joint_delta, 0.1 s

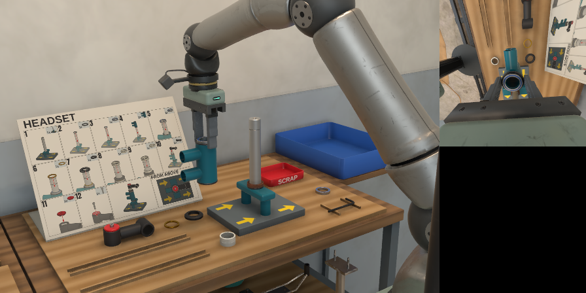R joints -28 29 -25 82 12 72 92, 589 111 237, 0 0 -100, 100 1 0, 48. Torso joints 474. Camera -395 664 581, 82 -49 -30, -52 -85 -3

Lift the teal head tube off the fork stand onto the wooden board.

R503526510552513423487489
